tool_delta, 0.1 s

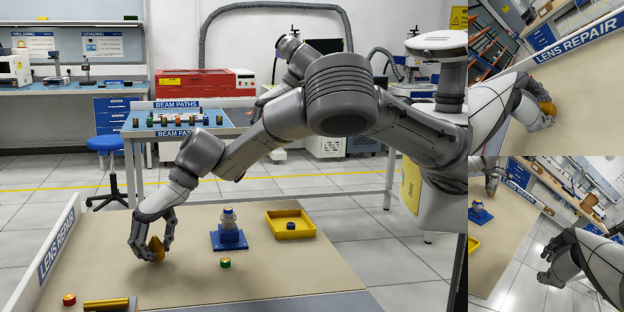R 105 270 1182, 0 100 0, -100 0 -6, 30, tips 15 28 134, 25 74 135, 7 74 135, -11 75 131. L -168 429 778, 0 100 0, 82 0 57, 30, tips 15 -29 134, 26 -73 135, 6 -76 136, -11 -69 131. Camera 1282, 0 28 96, 100 0 0

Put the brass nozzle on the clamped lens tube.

R500500500500500500501t500500500r500500500 L500502458500500481485t502476493i498513496m500510496r500500500
